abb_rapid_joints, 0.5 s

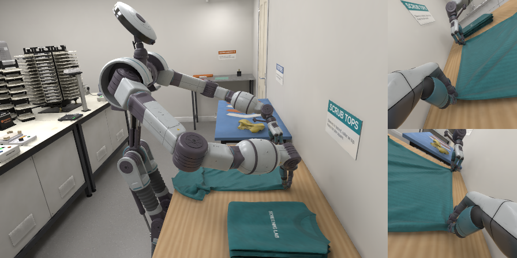R joints 64 40 -70 70 97 -51 -53, 759 -197 35, 1 2 -100, 37 93 2, 0, tips 22 50 154, 32 66 155, 6 59 154. L joints 70 42 -80 64 120 -43 -73, 791 229 39, 11 -13 -99, -36 92 -16, 0, tips 20 -50 154, 30 -63 155, 7 -61 154. Torso joints 559. Base. Camera 482 -1335 763, -13 93 -35, 99 12 -7
T_ROB_R: MoveAbsJ [64.3,39.6,-69.8,70.2,96.7,-51.3,-53.5], vmax, fine, tool0;
T_ROB_R: g_MoveTo 0.0;
T_ROB_R: Set_thumb [22.2,49.9,153.7];
T_ROB_R: Set_index [31.9,65.7,155.3];
T_ROB_R: Set_middle [5.8,58.9,153.6];
T_ROB_L: MoveAbsJ [69.9,41.5,-80.5,63.7,120.1,-43.2,-72.6], vmax, fine, tool0;
T_ROB_L: g_MoveTo 0.0;
T_ROB_L: Set_thumb [19.8,-49.6,153.8];
T_ROB_L: Set_index [30.1,-62.6,154.9];
T_ROB_L: Set_middle [7.4,-61.4,154.4];
Set_torso [558.9];
Set_base [0.0,0.0,0.0];

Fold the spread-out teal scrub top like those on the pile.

T_ROB_R: MoveAbsJ [65.7,36.2,-68.4,63.2,98.0,-53.9,-57.4], vmax, fine, tool0;
T_ROB_R: Set_thumb [26.4,87.4,135.4];
T_ROB_R: Set_index [28.0,40.0,143.2];
T_ROB_R: Set_middle [6.8,49.1,147.4];
T_ROB_L: MoveAbsJ [70.0,41.0,-80.3,62.9,120.1,-43.8,-72.8], vmax, fine, tool0;
T_ROB_L: Set_thumb [26.5,-87.8,135.2];
T_ROB_L: Set_index [28.2,-36.5,142.4];
T_ROB_L: Set_middle [6.9,-49.8,147.9];
Set_base [-0.2,0.0,0.0];
